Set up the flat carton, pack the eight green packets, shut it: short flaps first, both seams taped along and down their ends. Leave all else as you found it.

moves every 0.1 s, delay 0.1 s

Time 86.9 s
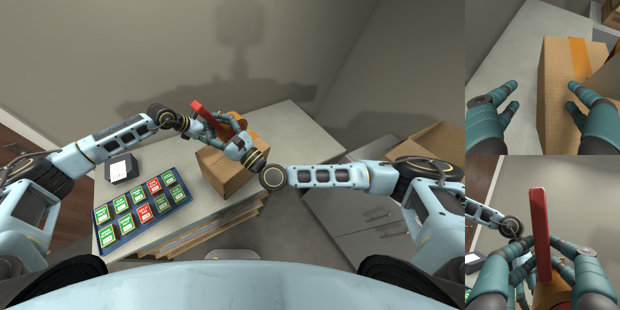C555 R486577333430480568570460560015t519483631i519514631m481517630r481486630e600574287 L478622362555576534565486426075t519546631i519455631m481454631r481546631e398573284 E500555

R491501491i499456465m499454462r499540471 L500512499
Ri499456465m499454462r499540471 L500507498500499501500
Ri499456465m499454462r499540471 Lr500497500
Ri499456465m499454462r498540471
Ri499456465m499454462r498540471 Lr500496501
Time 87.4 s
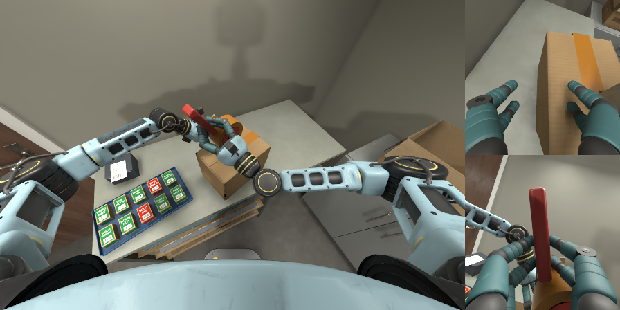C554 R483577330430480568570461560015t519483631i519514631m481517630r481486630e597577289 L477625363556575534566484427075t519546631i519455631m481454631r481548630e399575285 E500555

R495501496i499456465m499454462r498540471 Lr500495501
R487501489i499456465m499454462r498540471
R478501482500500501500i499456465m499454462r498540471 Lr500494502
R473502477i499456465m499454462r498540471 Lr500493502
R471502476i499456465m499454462r498540471
R471501475i499456465m499454462r498540472e469513508
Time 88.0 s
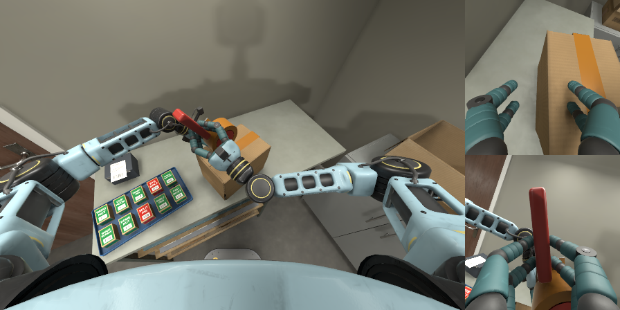C554 R477577325430480568570460559015t519483631i519514631m481517630r481486630e591580291 L477625363556575534566484427075t519546631i519455631m481454631r481548631e399575285 E500555

R473500477500499499500i499456465m499454462r498540472 Lr500492501
R475499478503499496500i499456465m499454462r498540472 Lr500491501
R478498480506498492500i499456465m499454462r498540472
R482495482509498489500i499456464m499454461r498540471
R484495484510497488500i499456464m499455462r498541470 Lr500490501
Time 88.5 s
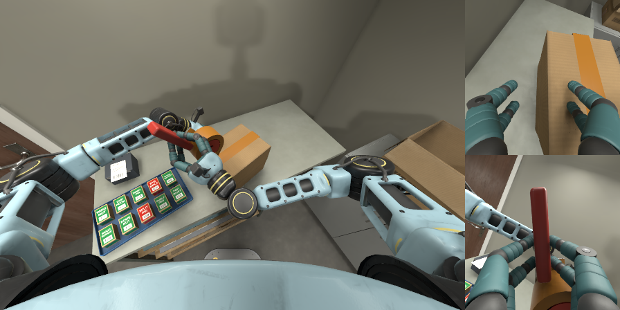C554 R466577316428481567567455559015t519484630i519515631m481516630r481485630e580583294 L478625363556575534566484427075t519546631i519455631m481454631r481548631e399575285 E500555

R485497485509498489500i499456465m499456463r498542469
R485502485507498491500t500531483i499456466m499456463r498543469 Lr500489501
R485505485506499493500i499457466m499456463r498543469
R485507485506500493500i499456465m499456463r498543468 Lr500489501
R485508486506500494500i499456465m499456463r498543468 Lr500489501
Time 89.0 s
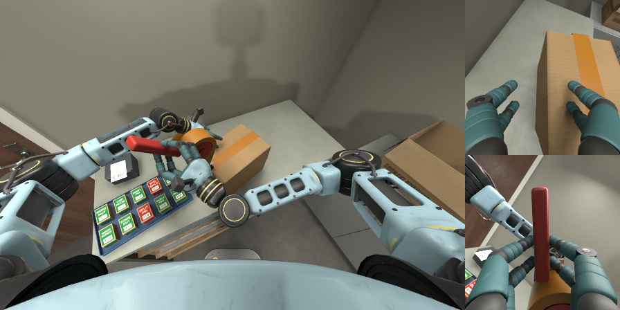C554 R458578309424484563558439554015t519483631i519514631m481515630r481484630e572582297 L478625363556575534566484427075t519546631i519455631m481454631r481547631e399575285 E500555

R485509486505500494500i499456465m499456463r498543468e481502502 Lr500489501
R486509486505499494500i499456466m499456464r498543469e482501502 Lr500489501
R488512488505500494500i499456466m499456464r498543469e484502501
R491515490505500495500i499456466m499456464r498543469e488503499 Lr500489501
R493518493504500495500i499456466m499456464r498543469
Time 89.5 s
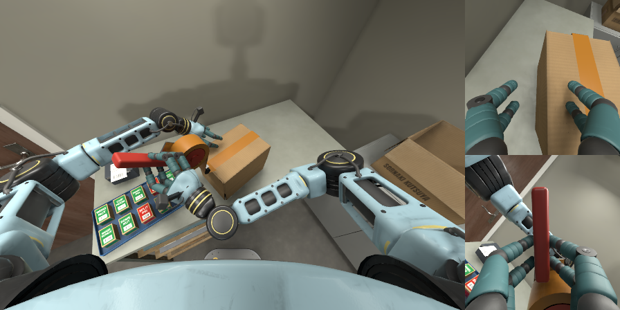C554 R452581304423486562553431550015t519483631i519514631m481515630r481484630e566583297 L478624363556575534566484427075t519546631i519455631m481454631r481546631e399575285 E500555

R495520494504500495500i499456466m499456464r498543469 Lr500489501
R499517498504500496500i499456466m499456464r498543469
R506511504i499457466m499456464r498543469 Lr500489501
R511504508504499495500i499457466m499456464r499543468 Lr500489501
R512500508506498490500i499457466m499456464r499543468
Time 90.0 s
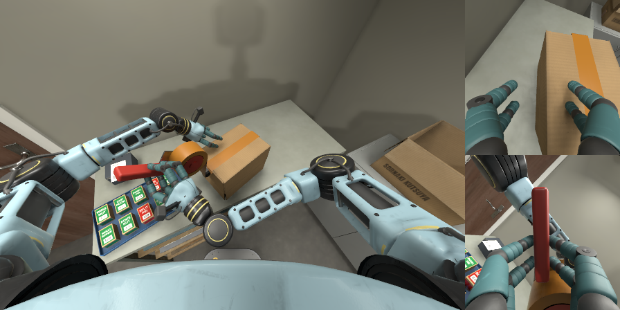C554 R451589302423486562550426546015t519483631i519514631m481515630r481484631e564585296 L478625363556575534566484427075t519546631i519455631m481454631r481546631e400575285 E500555

R511497507509497484500i499456466m499457464r499543468
R510496506512496481500i499457466m499459465r499546467
R508498504513497481500i499457467m499462468r499548466e508471513
R504504501512498483500i499458467m499465470r499551463e500478510
R499510498511500486500i499457467m499468473r499553462e493487507
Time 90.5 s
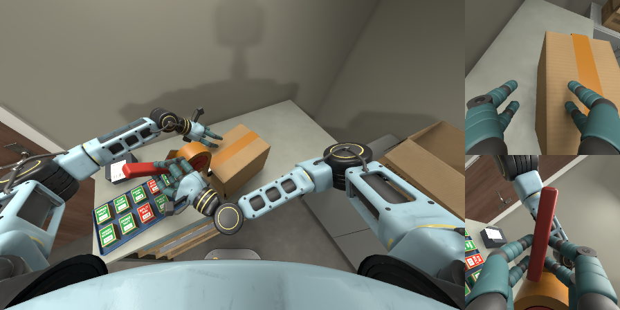C554 R454589304418494557534415540015t521483631i519513630m481506627r481475633e570577300 L478625363556575534566484427075t519546631i519455631m481454631r481545631e400575285 E500555

R496514496510501488500i499457467m499470474r499554461e487496503
R495517495510501490500i499457467m499470475r499555461e485500501
R495518495509501491500e485502500
R496519497508501492500i499457468m499470476r499555461e488504499 Lr500491501
R499521499e492505498
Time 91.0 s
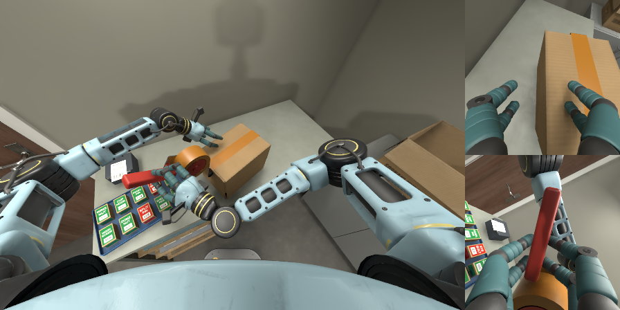C554 R452594302417498556523408532015t521483631i519514629m481505627r481474633e566577301 L478625363556575535566484427075t519546631i519455631m481454631r481544631e400575285 E500555

R503518502503501497500e497506497
R507512505498502503500i499457468m499471476r499554460e503507496
R510503508494503508500e507508495 Lr500492501
R511497509492503512500t497532482m499471477e509509494
R512493510491503514500e511509494
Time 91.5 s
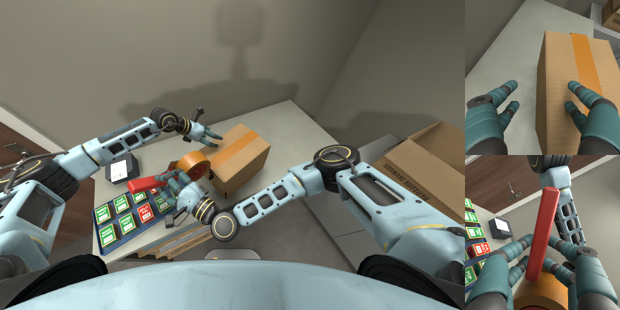C554 R452600302418496557529411536015t521482631i519513629m481506627r481475633e566582298 L478625363556575534566484427075t519546631i519455631m481454631r481545631e400575285 E500555

R513492511490502514500i499458469e513506495
R514490512491501512500e515502497
R515489513491501511500r500552460e517499498
R516489512492500510500e517498498
R516489512492500509500e517497498 Lr500493501
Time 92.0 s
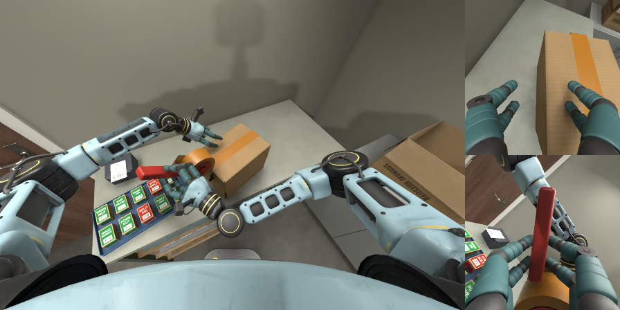C554 R457597307420490560545424547015t520483631i519514630m481509628r481478632e571583296 L478624363556575534566484427075t519546631i519455631m481454631r481545631e399575285 E500555

R515489512493500509500t499533481i500458470r500551461e515496498 Lr500493500
R512491510494501507500
R504495503
R494500494501501500500
R486504486504501497500 Lr500494501
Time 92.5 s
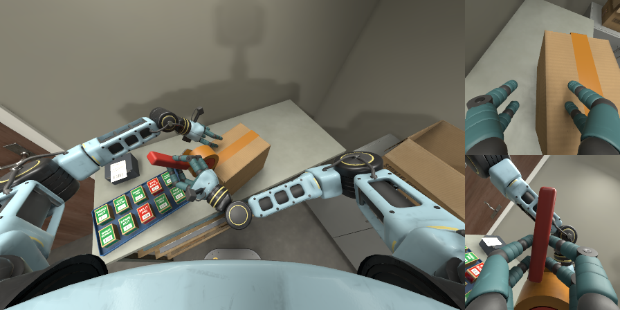C555 R462593311422486561554436554015t520483631i519514630m481509628r481478632e576583295 L478625363556575534566484427075t519546631i519455631m481454631r481545631e399575285 E500555

R481507482505501495500m500467477r500551459
R480508481506501495500
R479508481506501494500
R480508481506501494500
R480507481506500494500 Lr500494501
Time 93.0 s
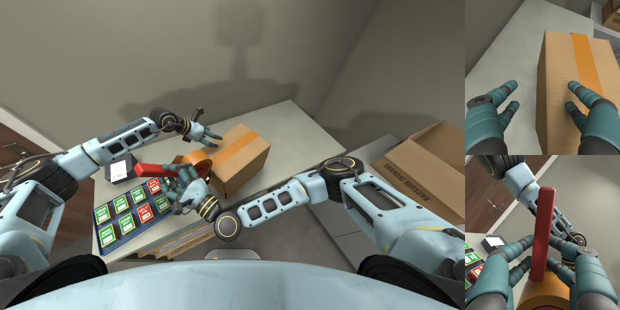C555 R455596305423487562552430549015t520484631i519515630m481510628r481479631e568587294 L478625363556575534566484427075t519546631i519455631m481454631r481545631e399575284 E500555

R484500485504500497500e480503499 L500503498
R490485492500500500500e488498502 L500498498
R497471500497500504500e497493505 L500491498
R503458506494500506500e504489507 L500482499r500495501
R509450510494500508500e510485509 L499473500r500499501
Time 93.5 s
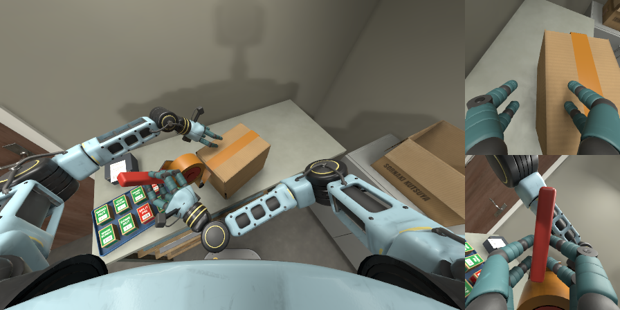C555 R449594300423487562550428547015t520484631i519515630m481510629r481479631e561588293 L478624363556576534566485427075t519546631i519455631m481454631r481542631e399575284 E500555

R515444513494500508500e516481511 L499467501r500504500
R522442517495500508500e522478511 L498464502r500505499
R527445521496500508500e529476510 L498462504
R533452527499500508500e537477505 L497461504
R539462533501500509500e546480499 L496460505
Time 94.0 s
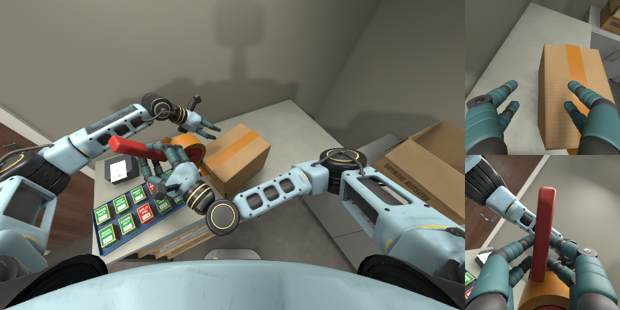C555 R455572306424484563558439554015t520484631i519515631m481511629r481480631e568581298 L477611364555576535566486426075t519546631i519455631m481454631r481544631e398570285 E500555

R545470537503500509500e552483492 L496460504
R548476540505500510500e554487486 L496460504
R548480540506500509500e550488483 L497462503
R545483537505500508500e543489482 L497464503
R535487529504500506500i500456467m500465476e531492485 L498472502
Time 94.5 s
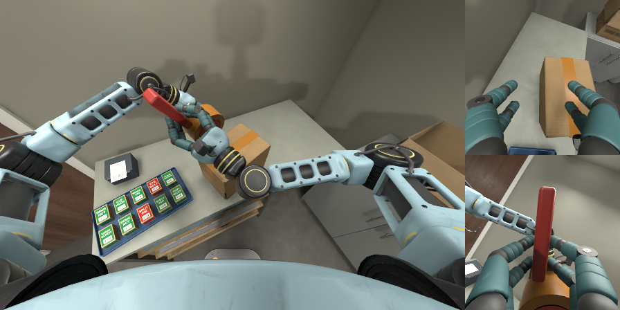C555 R474558324427471562566447553015t520484630i519515631m481511629r481480631e592573293 L474593366555576535566486426075t519546631i519455631m481454631r481545631e397563287 E500555

R521492516
R509497506
L499498499
R500499499501501500500
hold
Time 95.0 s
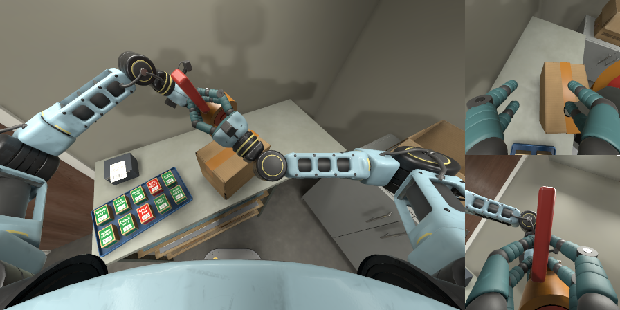C555 R481556330428467561568448552015t520484630i519515631m481511629r481480631e597572290 L473588367555576535566486426075t519546631i519455631m481454631r481545631e397561288 E500555

hold
R501499498501500500500
hold
L501499498
L502499498
R500498499i501456468m501465477r501549459
hold
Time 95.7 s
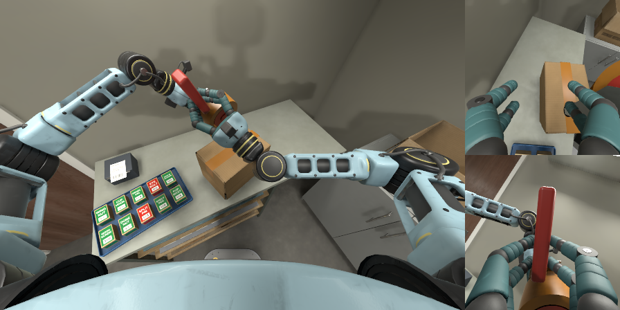C555 R481556330429466561569449551015t520484630i519515631m481511629r481480631e597572290 L473588367555576535566486426075t519546631i519455631m481454631r481545631e398561288 E500555

hold
hold
Rt498530482i501455467m501464476r501549458 B500499501
B501495507
B503488518
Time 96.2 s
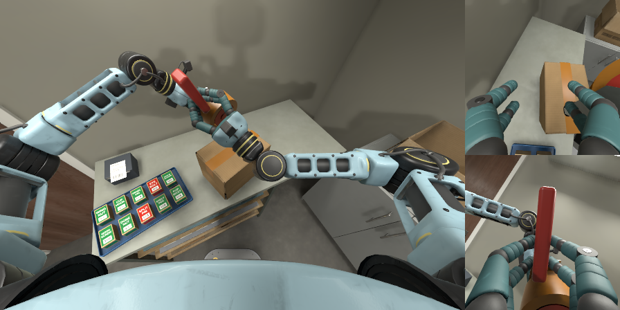C555 R481556330429466561569449551015t520485630i519516631m481512630r481481631e597572290 L474588367555576535566486426075t519546631i519455631m481454631r481545631e398561288 E500555

B506479532
R504499499 B508470544
Ri501454466m501463475r501548459 B510463554
B512457563
B514453569
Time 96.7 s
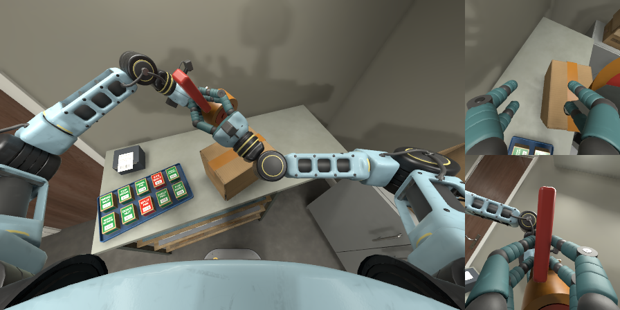C555 R482556330429466561569449551015t519485630i519516631m481513630r481482630e598572290 L474588367555576535566486426075t519546631i519455631m481454631r481545631e399561288 E500555

B515451573
B515451574
B515452573
B514454569
B513458563
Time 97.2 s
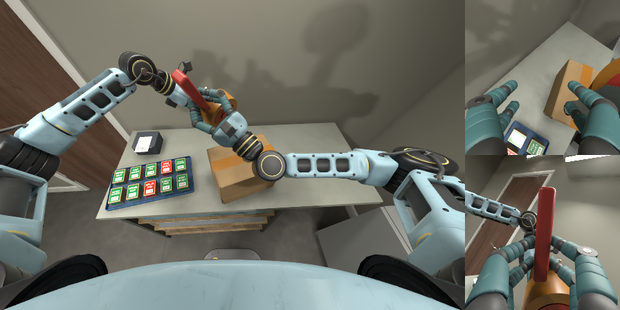C555 R481556330429466561569449551015t519485630i519516631m481513630r481482630e596572290 L474588367555576535566486426075t519546631i519455631m481454631r481545631e397561288 E500555

B511463555
B508470545
B505478533
B503486520
hold
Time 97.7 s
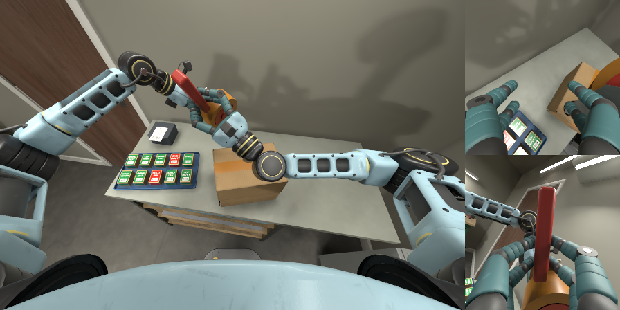C555 R481556330429466562569449552015t519485630i519516631m481513630r481482630e596572290 L473588367555576535566486426075t519546631i519455631m481454631r481545631e396561287 E500555

hold
hold
hold
hold
hold
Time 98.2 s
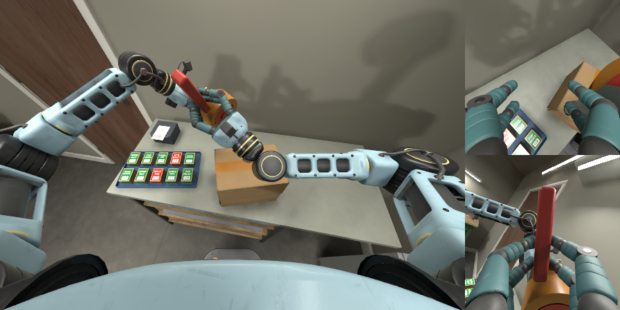C555 R481556330429466561569449551015t519485630i519516631m481513630r481482630e597572290 L474588367555576535566486426075t519546631i519455631m481454631r481545631e398561288 E500555

hold
hold
hold
R502497499502500500500 Lt500499500m500501500r500499500
R515490503506503504500 Lt500488500i500511500m500512500r500488500
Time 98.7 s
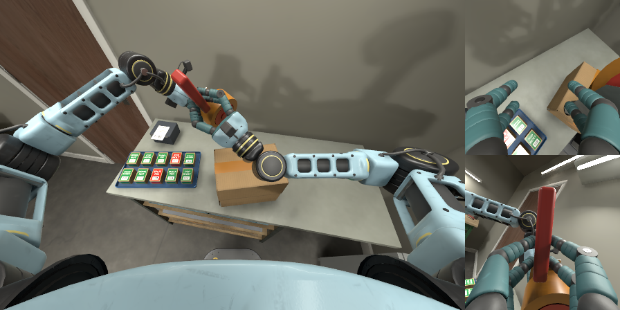C555 R481556330429466561569449551015t519485630i519516631m481513630r481482630e597572290 L474588367555576535566486426075t519546631i519455631m481454631r481545631e398561288 E500555

R532482507512506508500t499529483i501454465m501463474r501548458
R549476510519509511500 Lt500488500i500511500m500512500r500488500
R561476510524511511500e527498477 Lt500488500i500512500m500512500r500488500
R569482509528513508500i501454465m501463475r501547460e531492474 Lt500488500i500512500m500512500r500488500
R574491507529513503500e533487470 Lt500488500i500512500m500512500r500488500
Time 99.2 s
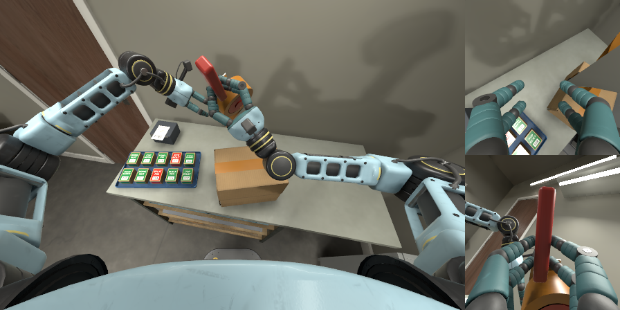C555 R495549333439449560578449536015t519485630i519516631m481513630r481482630e604573284 L474588367555576535566486426050t519532631i519466632m481467631r481532631e398561288 E500555

R577503504529512497500i501454465m501463475r501547459e534484465 Lt500488500i500513500m500513500r500488500
R578513500527510492500e533481462 Lt500495500i500512500m500511500r500493500
R577522495524506487500e532477459 Lt500495500i500506500m500506500r500495500
R576528489521502483500 Lt500497499i500505499m500504499r500496499
R573532483517497478500 Lt500490497i500513495m500513495r500486495
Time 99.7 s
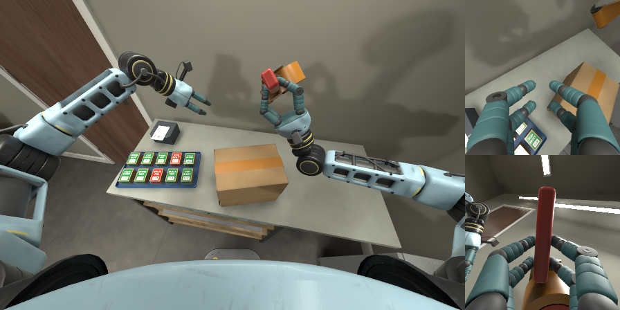C555 R527550335444430545579438502015t519485630i519516631m481513630r481482630e618566269 L474588367555576535566486426019t519518631i519483632m481483631r481519631e397561288 E500555

R570534477514493474500 L499499498499499499500t500497499i500506498m500506498r500495498
R563535472510490470500 L497499496493493495500t500493497i500512495m500512495r500489496
R557537469507488468500 L495499493485486490500t500504501i500495502m500495502r500505502
R551537468504487468500 L493499491478480486500t500504502
R547538468502487467500 L491499490475477483500
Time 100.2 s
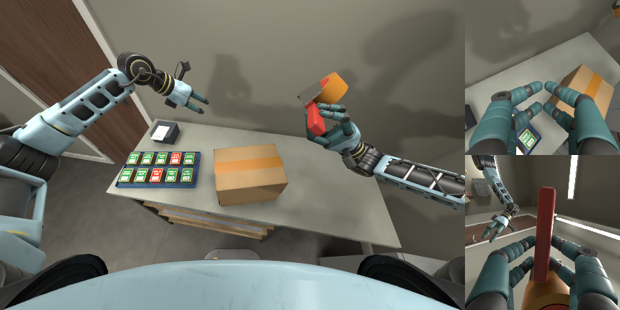C555 R555565326418449526552414495015t519485630i519516631m481513630r481482630e626556250 L473587366556576533570478432001t519510629i519493628m481493628r481509628e397562287 E500555

R543538469500487467500 L491499489473476482500
R540539470499487467500 L491499489473476482500r500501501
R539540472499487467500 L491498489473476482500
R538541474499487467500 L491498489473476483500
R538542477499487466500 L491499488472476483500
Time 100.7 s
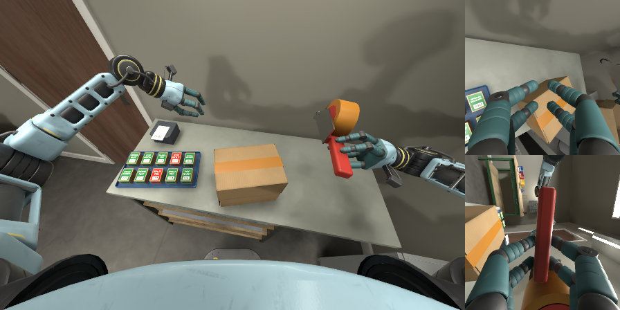C555 R575585312400497506503400502015t519485630i519516631m481513630r481482630e628550240 L470587362566571526575437480014t519515631i519485631m481485631r481515631e393563284 E500555

R538542479499487466500 L491499489471476483500
R538542484500486466500 L491499489471477484500
R539542489502486467500 L491499489471478484500
R540542493503486467500 L491499489470478485500
R541541496504486467500t499528484i501454464m501462474r501547459 L491499489469479485500
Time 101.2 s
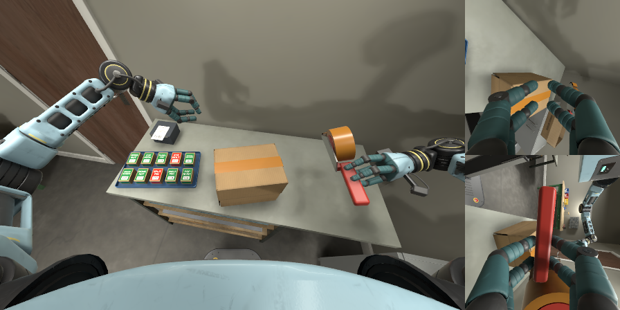C555 R590603305409539489461408500015t519486630i519516631m481513630r481482630e628550241 L467587358573564522559424528014t519515631i519485631m481485631r481515631e390564280 E500555

R542538503505486467500 L491498489468480485500
R543534509506485468500 L491499488468480486500
R543531515507485468500 L491499488467481486500
R542529519508484469500t499528485i501454465m501462474r501548458 L491499489467481486500
R541525524509484469500 L491499489466482487500
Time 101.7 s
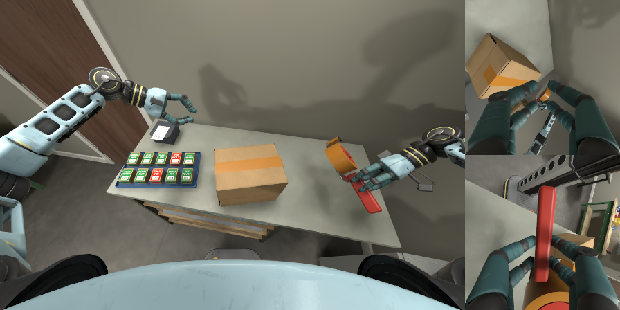C555 R609620306440576476425436484015t519486630i519516631m481513630r481482630e627553248 L464586354580557517527439575014t519515631i519485631m481485631r481515631e387565275 E500555

R540519528509484469500i501454464m501461473r501547458e495504526 L491499489466483487500
R539513534509484469500e493501527 L491499489465484487500
R537508538510483469500i501454464m501461472r501547458e492503529 L491499489465484488500
R535505539510484471500e491503527 L491499489464485489500
R530503536509485474500 L492499489464486489500
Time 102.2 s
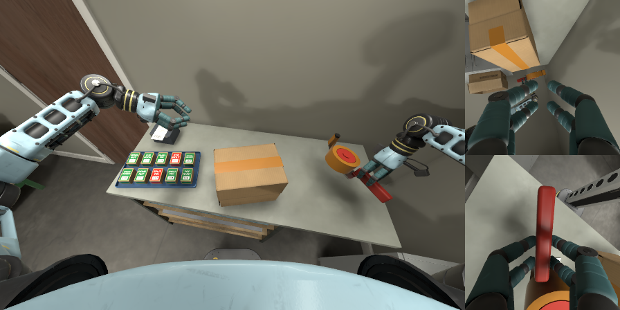C555 R627630318485596476412476459015t519486629i519517631m481514631r481483630e624555259 L461586350587548512497482598014t519515631i519485631m481485631r481515631e384564272 E500555

R520501525507490482500i501454464m501460471r501546459 L491499488464487489500
L491499488463487490500
R503498504 L491499488463488491500
L492499488462489491500
L492499489462490491500
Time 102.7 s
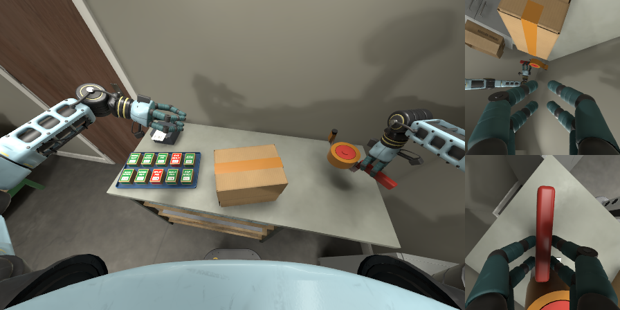C555 R636632328512598482415501447015t519486629i519517631m481514631r481483630e622557264 L458586345592538506477542588014t519515631i519485631m481485631r481515631e382564268 E500555

R498498499501499501500 L492499489462490491500
L492499489462491491500
L491499489461491491500
L491499489461491492500
R499497499 L492499488462492492500
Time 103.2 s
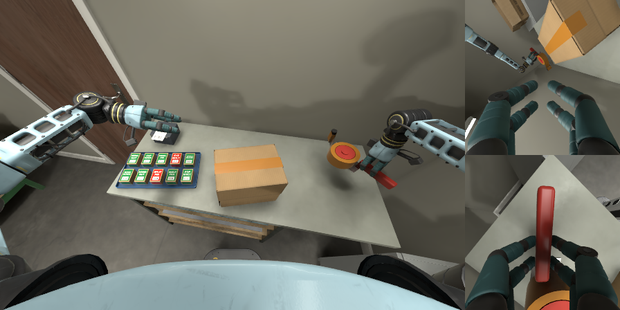C555 R636632328512598482416500446015t519486629i519517631m481514631r481483630e622557264 L455586341596528501475585547014t519515631i519485631m481485631r481515631e381564266 E500555

L492500489464492492500
R499497499501500502500 L493499490467493493500
L495499493477495495500
R499498499
hold
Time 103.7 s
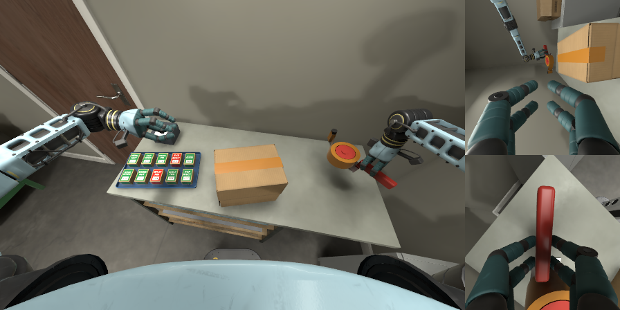C555 R636632328511598482416500446015t519486629i519517631m481514631r481483630e622557264 L452585337598519500481598504014t519515631i519485631m481485631r481515631e380563263 E500555

Rt499527486i501454463m501460470r501546459 L499500498
hold
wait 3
R499498498 L497499498
hold
hold
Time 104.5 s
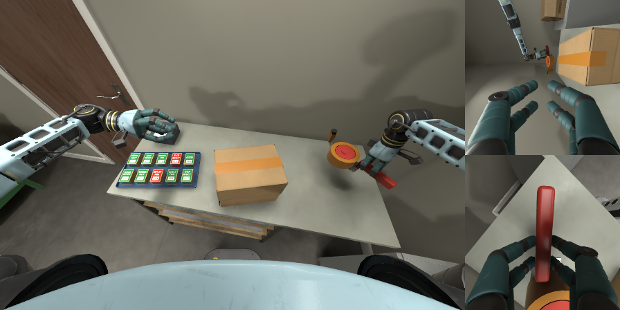C555 R636632328511598482416499446015t519486630i519516631m481514631r481483630e622557264 L452585337598518500482598500014t519515631i519485631m481485631r481515631e380563263 E500555

R499497498
hold
Ri501453463m501459469r501546459
hold
R499500499e500502502 L499501498e500501502
R499505499e500508502 L499507498e500507502
R499514499e500516502 L499515499e500515502
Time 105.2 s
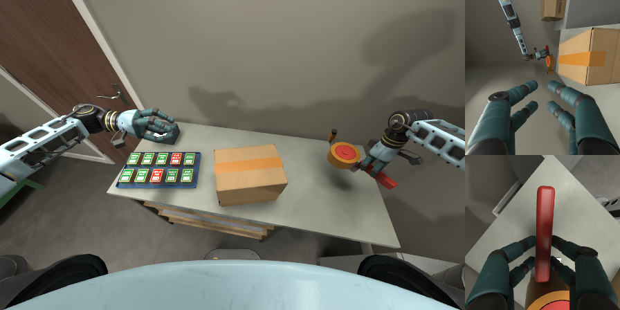C555 R636632328511598482416500446015t519486630i519516631m481514631r481483630e622557264 L452585337598518500482598500014t519515631i519485631m481485631r481515631e379563263 E500555

R499522499e499523502 L499524499e501524502
R499527499e499525502 L499529499e502526503
R499525498e499524502 L499527498e501525502
R499522498e500523501 L499524498e501524502
R499521498e500523501 L499523498e501524502
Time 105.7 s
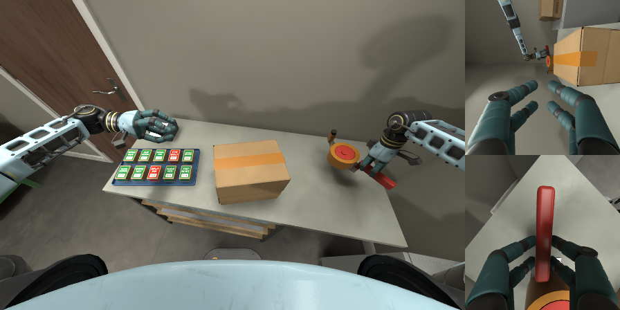C555 R636633328511598482416499446015t519486630i519516631m481514631r481483630e622557265 L452586337598518500482598500014t519515631i519485631m481485631r481515631e379564263 E500555

R499521498e500523501 L499523498e501524502
R499520499e500523501 L499522498e501524502
R499520499e500524501 L499522499e501524502
R499519499e500523501 L499521499e501523502
R499517499t499526487i501453463m501459469r501546460e500521501 L499519499e500522502
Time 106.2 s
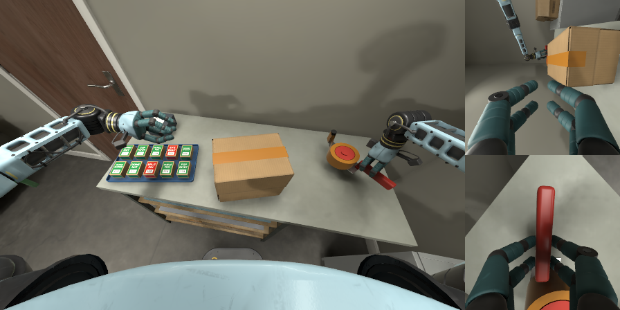C555 R636633328511598482416499446015t519486630i519516631m481514631r481483630e622556265 L452587337598518500482598500014t519515631i519485631m481485631r481515631e380563263 E500555

R499511499e501518500 L499513498e500519501
hold
hold
hold
hold
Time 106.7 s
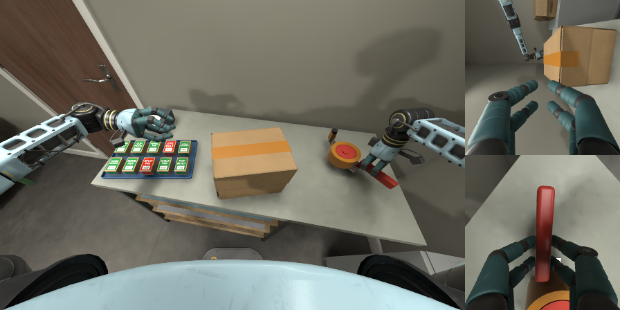C555 R636631328511598482416499446015t519486630i519516631m481514631r481483630e622556264 L452584337598518500482598500014t519515631i519485631m481485631r481515631e379562263 E500555

hold
R499509499
R498520499502501500500
R498526500
R499524500
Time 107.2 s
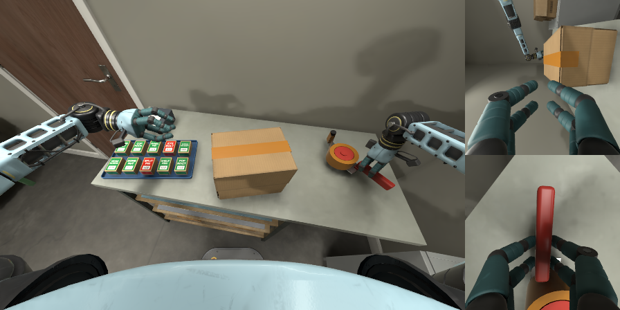C555 R636636328511598482416500446015t519486630i519516631m481514631r481483630e622557265 L452585337598518500482598500014t519515631i519485631m481485631r481515631e379562263 E500555

R499521499
R499517499i501453462m501459468r501546460
R499511499
hold
hold
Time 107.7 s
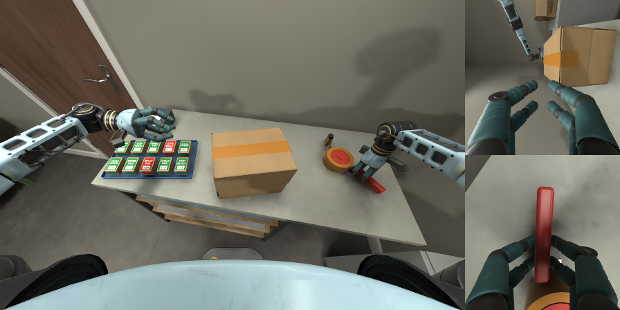C555 R636644329510598484415500447015t519485630i519516631m481514630r481483630e620560268 L452585337598518500482598500014t519515631i519485631m481485631r481515631e379562263 E500555

Ri501453462m501460470r501546461
hold
hold
R500501498499499499500t500514494i501472485m501477488r501528485
Rt500501500i500501500m500501500r500501500
Rt500498500i500502500m500502500r500498500
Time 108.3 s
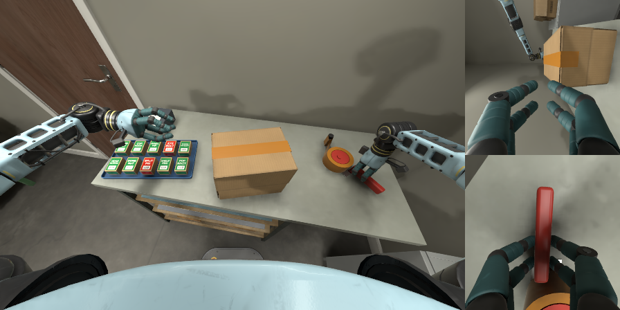C555 R636644329510598483415500447016t519484630i519516631m481514630r481482630e620560268 L452585337598518500482598500014t519515631i519485631m481485631r481515631e380562263 E500555

Rt500496500i500504500m500504500r500497500
R500499499500500499500t500489500i500511500m500512501r500490500
Rt499487500i500513499m500515500r500487500
Rt499491500i500510499m500511500r500491500
Ri500504499m500506500r500497500
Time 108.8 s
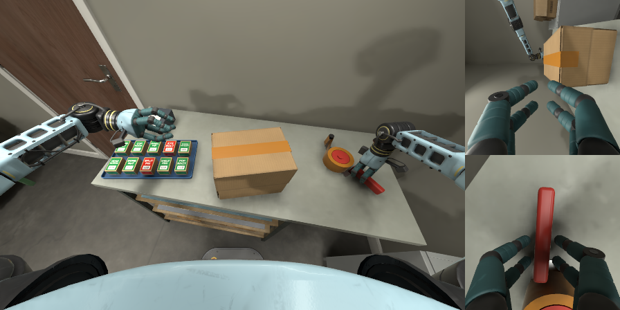C555 R636644329511598483416500446042t518471631i519529631m481528631r481470631e620560268 L452585337598518500482598500014t519515631i519485631m481485631r481515631e379562263 E500555

hold
Ri500499500
R499491499
R499475499
R499458499
R499445499
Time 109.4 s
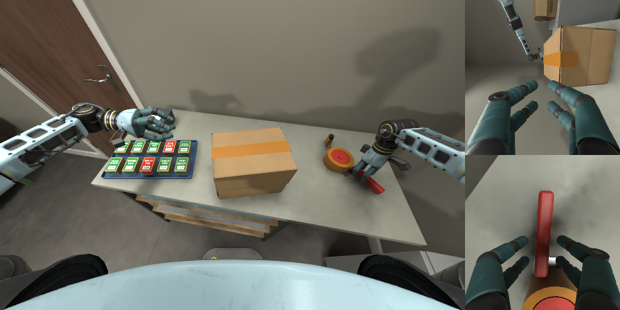C555 R636640328511598483416501446042t518471631i519529631m481529631r481470631e621559267 L452585337598518500482598500014t519515631i519485631m481485631r481515631e379562263 E500555

R499438498
R500433498
R500431498
R499430498
R499432499
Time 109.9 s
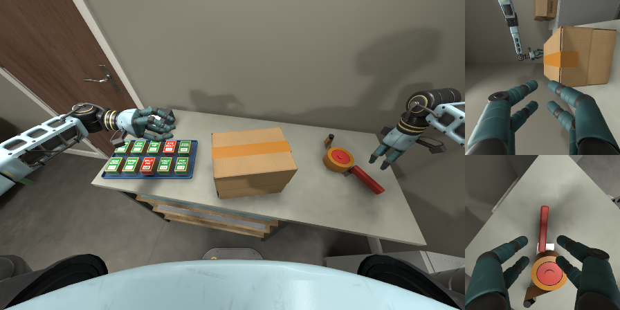C555 R636613329512598484416501446042t518471631i519529631m481529631r481470631e624552261 L452585337598518500482598500014t519515631i519485631m481485631r481515631e380562264 E500555

R499437498
R499450498
R499470498
hold
R500496499
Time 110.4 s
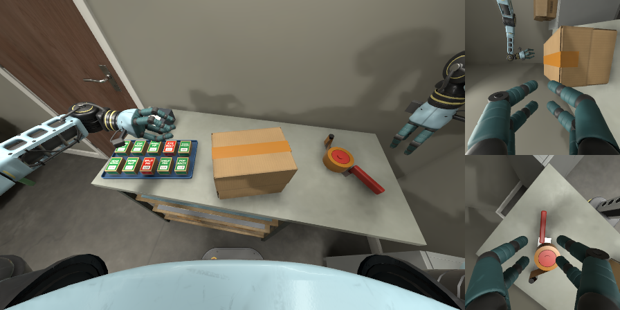C555 R636592328511598484416501446042t518471631i519529631m481529631r481470631e624548261 L452585337598518500482598500014t519515631i519485631m481485631r481515631e380562264 E500555

hold
hold
R499500499
R494501501500500502500
R482506507502500505500
R462513514504500511500
